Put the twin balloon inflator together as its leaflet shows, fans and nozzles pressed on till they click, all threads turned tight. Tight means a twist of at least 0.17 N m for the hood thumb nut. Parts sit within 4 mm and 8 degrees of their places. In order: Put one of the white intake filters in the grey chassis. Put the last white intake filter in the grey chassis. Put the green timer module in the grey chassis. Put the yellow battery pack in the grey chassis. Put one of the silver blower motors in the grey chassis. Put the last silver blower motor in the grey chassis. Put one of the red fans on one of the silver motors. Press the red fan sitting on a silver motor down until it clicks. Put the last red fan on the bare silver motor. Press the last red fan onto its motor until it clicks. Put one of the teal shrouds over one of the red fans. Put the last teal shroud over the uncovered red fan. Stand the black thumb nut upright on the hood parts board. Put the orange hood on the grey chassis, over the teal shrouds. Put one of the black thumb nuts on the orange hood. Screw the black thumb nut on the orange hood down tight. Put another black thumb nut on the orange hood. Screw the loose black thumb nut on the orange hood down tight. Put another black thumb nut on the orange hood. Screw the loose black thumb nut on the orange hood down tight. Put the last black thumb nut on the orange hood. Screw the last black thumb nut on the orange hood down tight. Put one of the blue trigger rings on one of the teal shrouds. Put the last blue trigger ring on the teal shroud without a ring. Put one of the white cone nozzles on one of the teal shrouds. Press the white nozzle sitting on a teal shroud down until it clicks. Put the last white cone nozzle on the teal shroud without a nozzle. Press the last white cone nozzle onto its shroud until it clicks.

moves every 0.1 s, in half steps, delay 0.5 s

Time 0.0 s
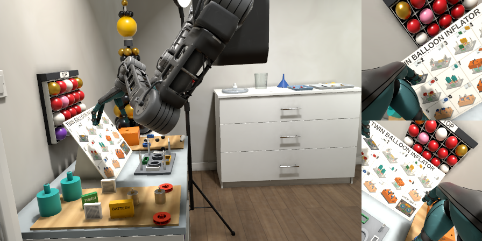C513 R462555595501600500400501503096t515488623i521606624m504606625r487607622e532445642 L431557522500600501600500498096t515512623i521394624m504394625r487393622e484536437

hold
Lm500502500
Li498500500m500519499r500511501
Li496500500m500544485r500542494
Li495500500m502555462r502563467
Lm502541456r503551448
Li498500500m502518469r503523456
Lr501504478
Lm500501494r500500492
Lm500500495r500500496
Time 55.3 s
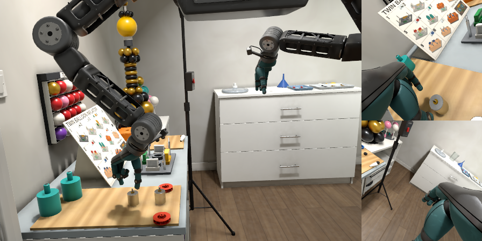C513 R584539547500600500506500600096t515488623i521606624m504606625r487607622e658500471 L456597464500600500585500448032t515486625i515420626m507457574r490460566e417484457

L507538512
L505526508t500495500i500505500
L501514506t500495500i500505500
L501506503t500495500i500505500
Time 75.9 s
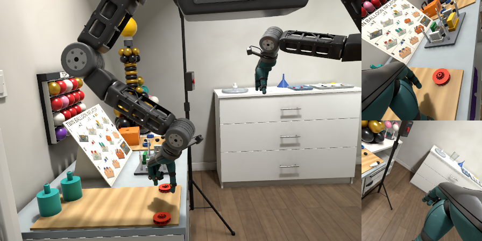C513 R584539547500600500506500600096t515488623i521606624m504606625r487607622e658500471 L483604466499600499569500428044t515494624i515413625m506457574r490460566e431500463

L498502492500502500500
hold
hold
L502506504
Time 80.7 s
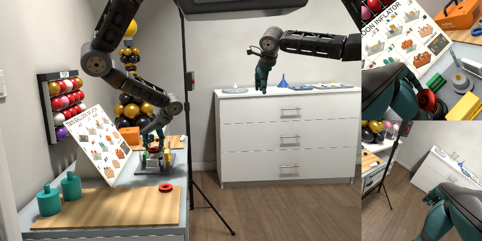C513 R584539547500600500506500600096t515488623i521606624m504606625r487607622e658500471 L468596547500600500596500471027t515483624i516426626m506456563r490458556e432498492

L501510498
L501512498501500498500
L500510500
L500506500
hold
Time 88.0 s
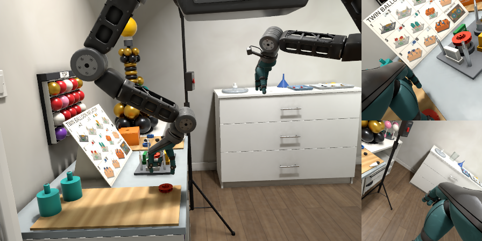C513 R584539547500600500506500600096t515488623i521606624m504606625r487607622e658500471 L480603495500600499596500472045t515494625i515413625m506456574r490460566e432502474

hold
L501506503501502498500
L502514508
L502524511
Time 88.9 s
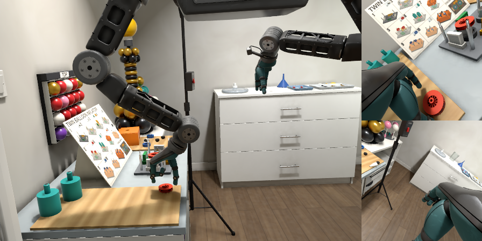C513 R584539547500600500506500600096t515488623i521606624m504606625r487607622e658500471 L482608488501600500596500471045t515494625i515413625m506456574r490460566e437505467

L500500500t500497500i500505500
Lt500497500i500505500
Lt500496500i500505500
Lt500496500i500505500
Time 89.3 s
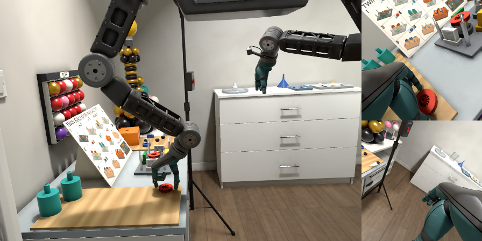C513 R584539547500600500506500600096t515488623i521606624m504606625r487607622e658500471 L483613490501600500596499471039t515492625i515418625m506456574r490460566e440507468

Lt501500500i500502500
Lt501494499i501506499m500500499r500500499
Lt501487499i501512498m500500497r500500497
Lt501482497i502517496
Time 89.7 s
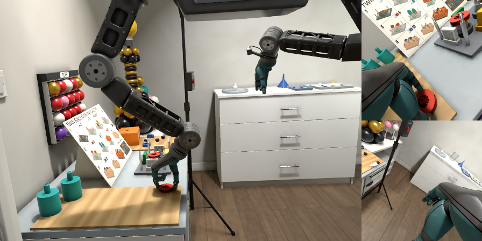C513 R584539547500600500506500600096t515488623i521606624m504606625r487607622e658500471 L483613490501600500596499471033t515488625i515424625m506456574r490460566e440507468

L501500503m500500497r500500497
L504490509t501481497i502518496m500500497r500500497
L509480523500498500500m500500497
L524470551502496501500m500500497r500500497
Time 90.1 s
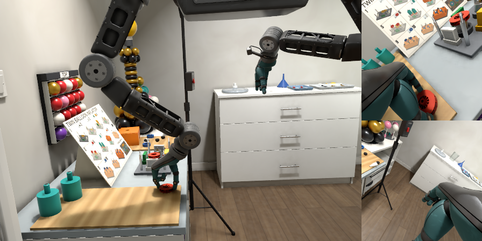C513 R584539547500600500506500600096t515488623i521606624m504606625r487607622e658500471 L483613490501600500596499471030t515487625i515427625m506457574r490460566e440507468

L538466579502492501500e519512533
L546464598500490500500m500500497r500499497e530516545
L548466607500490500500e540518549
L547468608500490500500t500482497m500500497r500499498e546518551
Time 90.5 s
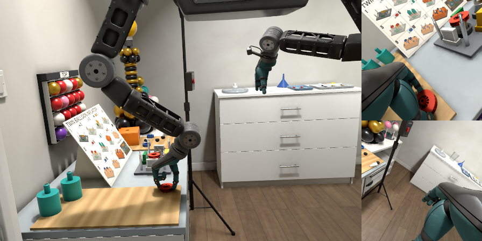C513 R584539547500600500506500600096t515488623i521606624m504606625r487607622e658500471 L483612491501600500596499471028t515485624i515428625m506456570r490460562e440507468

L541470607500490500500e545514552
L516470605500490500500e529504552
L485470602500490500500m500499499r500499499e509496546
L452472598500490500500e489486540
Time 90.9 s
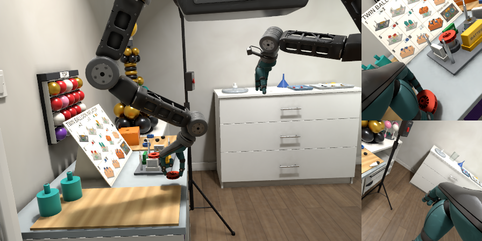C513 R584539547500600500506500600096t515488623i521606624m504606625r487607622e658500471 L490605506500600501597500476028t515485624i515428625m506456567r490460559e443509474

L434472596502492501500e476480537
L425472595502492501500e474476538
L425472595500492500500
L426474593500492500500
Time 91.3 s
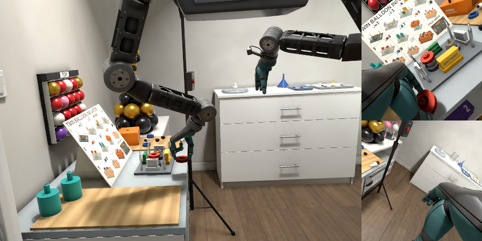C513 R584539547500600500506500600096t515488623i521606624m504606625r487607622e658500471 L498599529500600500599500483028t514485624i515428625m506456564r490459557e451511485

L431480586500492500500
L447502568500494500500
L465526547502496501500
L486538522
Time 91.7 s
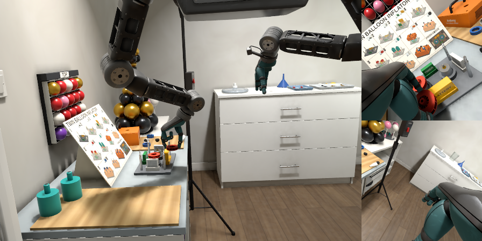C513 R584539547500600500506500600096t515488623i521606624m504606625r487607622e658500471 L485593550500600501599500490028t514485624i515428625m506455563r490458556e448508493

L496534507
L498522499500500500500
hold
L500500500
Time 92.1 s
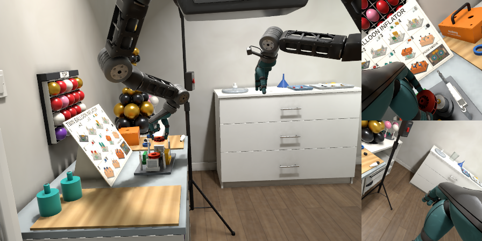C513 R584539547500600500506500600096t515488623i521606624m504606625r487607622e658500471 L471589568500600500600500495028t514485624i515428625m506455563r490458556e446504500

hold
L500500500
L498504499502498501500
L498510499504498500500
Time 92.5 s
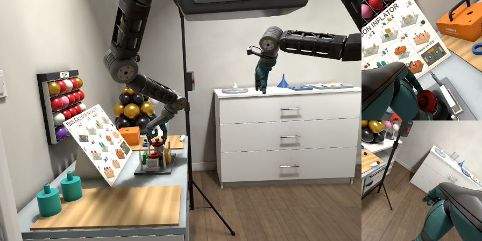C513 R584539547500600500506500600096t515488623i521606624m504606625r487607622e658500471 L469596571500600501600500496028t514485624i515428625m506455563r490458556e450505502

L500512500
L501510498
L500508500
L499506497
hold
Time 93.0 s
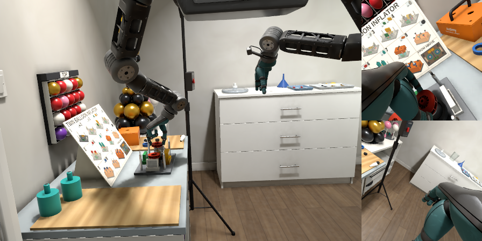C513 R584539547500600500506500600096t515488623i521606624m504606625r487607622e658500471 L469597571500600501600500497028t514485624i515428625m506455563r490458556e450505502

L502502501
hold
L500500504
L498500503
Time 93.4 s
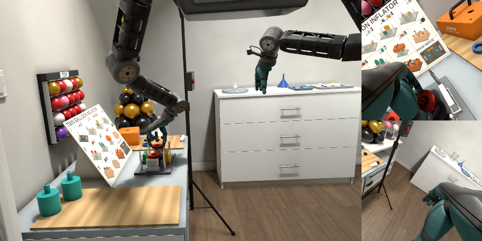C513 R584539547500600500506500600096t515488623i521606624m504606625r487607622e658500471 L469599571500600502600500497028t514485624i515428625m506455563r490458556e451506502

L497500501
L498500499
L501502498
L500504500
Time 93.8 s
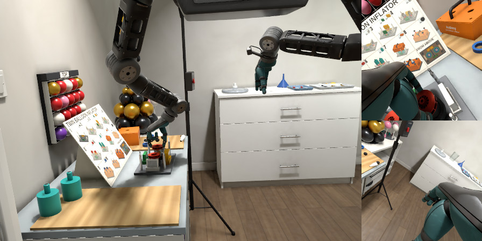C513 R584539547500600500506500600096t515488623i521606624m504606625r487607622e658500471 L469599570500600502600500497028t514485624i515428625m506455563r490458556e452506502

L500506500
hold
hold
Lt502484498i502517496r500499500
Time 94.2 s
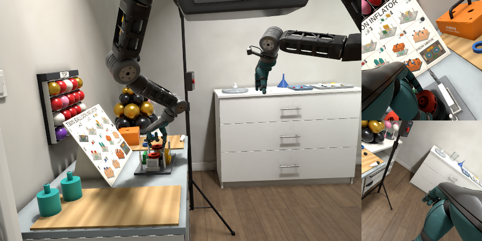C513 R584539547500600500506500600096t515488623i521606624m504606625r487607622e658500471 L469599571500600503600500497028t513485624i515428625m506455563r490458556e451506502

Lt501493500i501508499e498496506
Lt500501500i500499500r500501500
Lt499502500i500497500r500501500
Lt500504500i500495500
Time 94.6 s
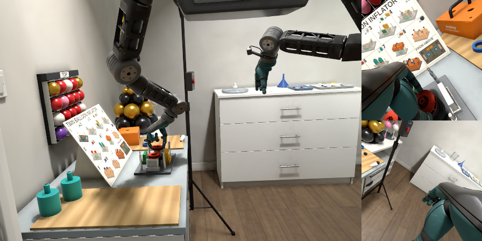C513 R584539547500600500506500600096t515488623i521606624m504606625r487607622e658500471 L469600571500600502600500497028t514485624i515428625m506455563r490458556e452506502

Lt500508500i500489500m500501504r500501503
Lt501505500m500501507r500501505
Lt501501500i500494500m500501507r500501505
Lt501498500m500500506r500501506
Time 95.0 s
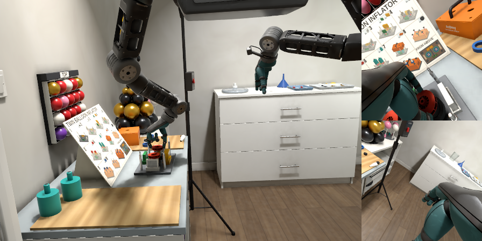C513 R584539547500600500506500600096t515488623i521606624m504606625r487607622e658500471 L469600571500600503600500497031t514487624i515426625m506455563r490458556e452506503

L500498500m500500504r500501505
L500494500m500500503
L500484500497500501500
L500472500496500500500t500498500i500502500r500500501
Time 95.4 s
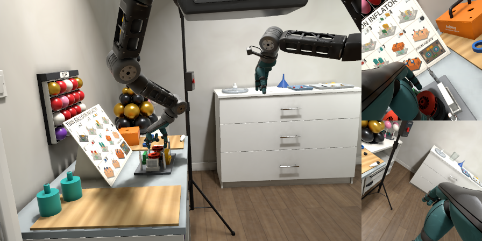C513 R584539547500600500506500600096t515488623i521606624m504606625r487607622e658500471 L469600571500600502600500497042t514493624i514416625m506457568r490459560e452506503

L503474502t500489500i500511500
L506486499497500501500t500489500i500511500
L507496497t500490500i500512500
L504500500500500500500t500492500i500506500
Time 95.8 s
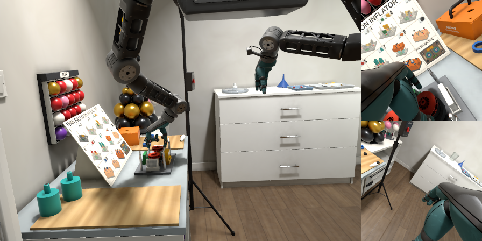C513 R584539547500600500506500600096t515488623i521606624m504606625r487607622e658500471 L469599570500600502600500497040t515491624i514415625m506457573r490460565e451505503

Lt500498500i500505500
L500502500t500497500
L500504500i501505499
L500506500t500499500i500501500
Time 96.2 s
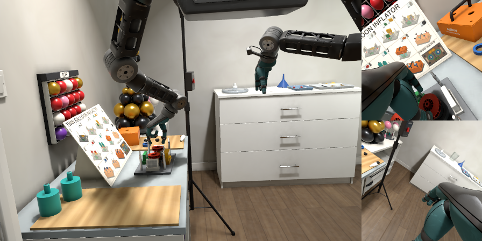C513 R584539547500600500506500600096t515488623i521606624m504606625r487607622e658500471 L470595570500600500600500497026t515482625i514425626m506457574r490460566e450505503

L500506500t500498500
L501508498
L500512496
L500514496
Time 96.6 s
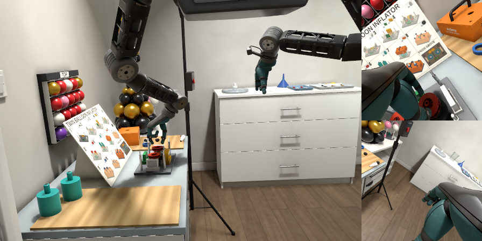C513 R584539547500600500506500600096t515488623i521606624m504606625r487607622e658500471 L470595570500600500600500497018t515477625i515431626m506457574r490460566e450505503

L500516496
L499516497
L500518496
L502522494
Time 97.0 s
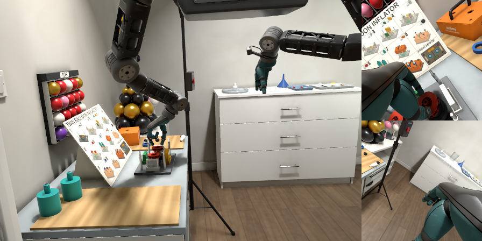C513 R584539547500600500506500600096t515488623i521606624m504606625r487607622e658500471 L470597570500600500600500497016t515475625i515431626m506457574r490460566e451505503

L501522491
Lt501499500
Li501499500
Lt502499500
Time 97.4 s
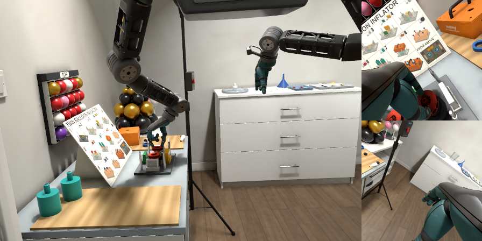C513 R584539547500600500506500600096t515488623i521606624m504606625r487607622e658500471 L470598570499600500600501497016t514475625i515432625m506457574r490460566e452506503

hold
L502512494t502496499i501501500
L501498498500500500500t501491498i501506499m500500499r500500499
L499484502t501493499i501505500
L497470501t500499500i500501500
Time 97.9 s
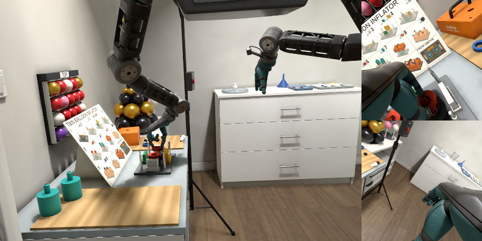C513 R584539547500600500506500600096t515488623i521606624m504606625r487607622e658500470 L470599570499600501600501497016t514475624i515432625m506457574r490460566e452506503

L485460483500494500500t499507501i499494501m500500501r500500501e464488489
L474458459500486500500t499508501i499493501e450486475
L451466431500476500500e439484454
L435480409500468500500e435484438
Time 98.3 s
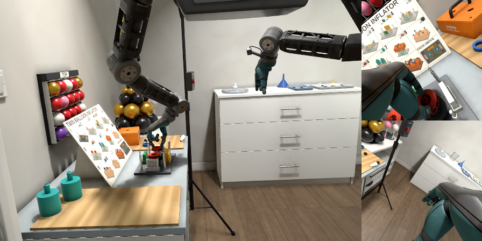C513 R584539547500600500506500600096t515488623i521606624m504606625r487607622e658500471 L470598570499600501600501497010t515471623i516435624m507457573r490460566e452506503

L427492394500464500500e435478430
L427496392500464500500e437472431
L426494393500464500500
L424494392498464499500
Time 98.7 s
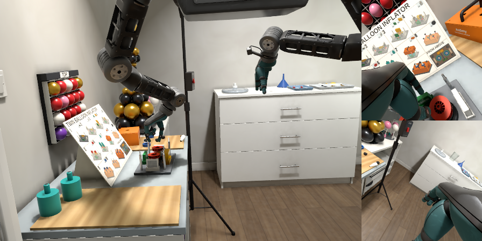C513 R584539547500600500506500600096t515488623i521606624m504606625r487607622e658500471 L466590564499600501600501504017t515476624i515430625m507457574r490460566e445504500

L424494392498462499500
L426494393500462500500
L426494393500464500500
L427494392498464499500e462442438
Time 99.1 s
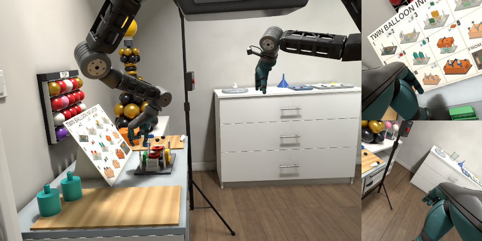C513 R584539547500600500506500600096t515488623i521606624m504606625r487607622e658500471 L450588542499600501595501530019t514477624i515429625m507457574r490460566e431499486

L427494394498464499500e479456418
L428494393500464500500e497468401
L428494390500464500500e517480388
L425494391500464500500e537492382
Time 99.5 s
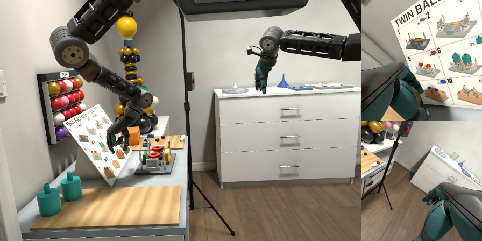C513 R584539547500600500506500600096t515488623i521606624m504606625r487607622e658500471 L434587519499600501583500555019t514477624i515429625m507457574r490460566e419489471

L422494391499462502500e557504380
L422494391499462502500e574516391
L428496397499466502500e581524414
L434502406499468502500e577530438
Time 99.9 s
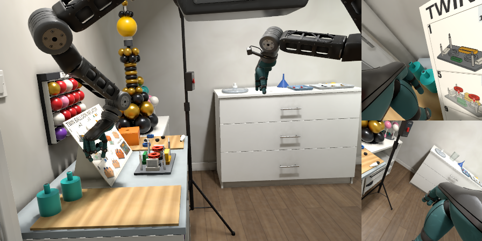C513 R584539547500600500506500600096t515488623i521606624m504606625r487607622e658500471 L419585497500600501566499575019t514477624i515429625m507457574r490460566e414479455

L451512431499476502500e563536469
L473518461500488500500e547536490
L491514487500496500500e526524500
L498508499
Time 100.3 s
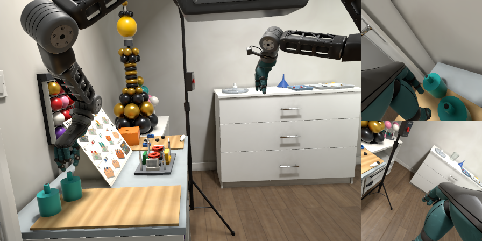C513 R584539547500600500506500600096t515488623i521606624m504606625r487607622e658500471 L402584473500600500543500590019t514477624i515429625m507457574r490460566e425479430

hold
hold
hold
hold
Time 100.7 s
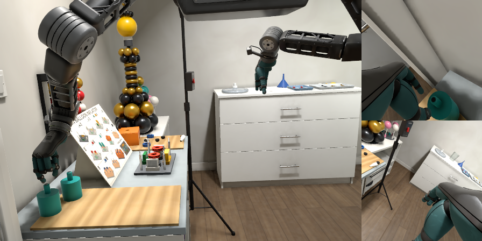C513 R584539547500600500506500600096t515488623i521606624m504606625r487607622e658500471 L393586460501600500529500596019t514477624i515429625m507457574r490460566e439486421

L496506500
L492516502
L488526504
L487532506t501495500i500505500
L489528502
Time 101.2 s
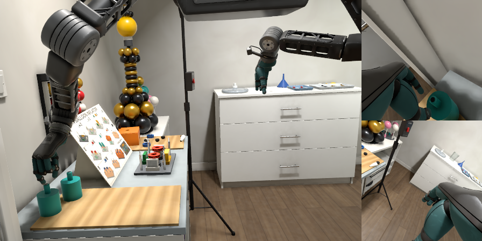C513 R584539547500600500506500600096t515488623i521606624m504606625r487607622e658500471 L393587460500600500529500596019t514477624i515429625m507457574r490460566e440487421

L494520501t501495500i500505500
L497510501t500496500i500505500
Lt500496500i500505500
Lt499496500i500505500
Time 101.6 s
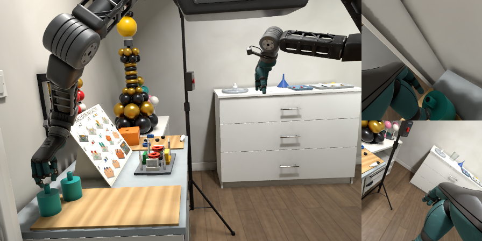C513 R584539547500600500506500600096t515488623i521606624m504606625r487607622e658500471 L391591461500600500529500596019t514477624i515429625m507457574r490460566e439489424

Lt500496500i501506500
Lt500496500i501504500
L500500500t501496499i501505498r500500499
Lt501490497i501511496m500500498r500500497
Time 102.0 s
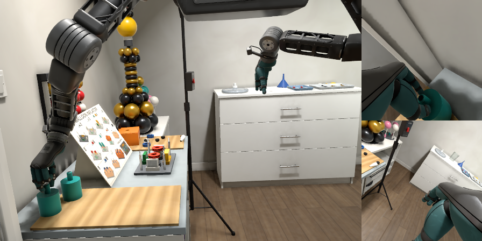C513 R584539547500600500506500600096t515488623i521606624m504606625r487607622e658500471 L390595461500600500529500596009t515471624i515436626m507457574r490460566e439491427

Lt501484494i502516493m500500497
Lt502483494i503516494m500500497r500500497
Lt502483494i503517494m500500497r500500497
L500496500m500500497
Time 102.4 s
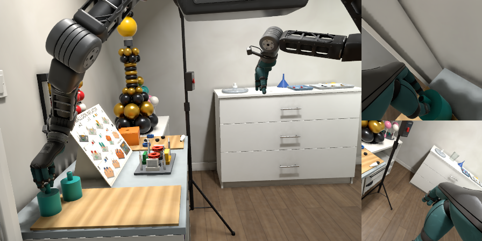C513 R584539547500600500506500600096t515488623i521606624m504606625r487607622e658500471 L390595461500600500529500596005t515469625i516439626m507457574r490460566e439491427

L500484500m500500497r500500497
L500466500m500500497r500499497
L499442502e508480472
L502424501m500500497r500499497e520484465
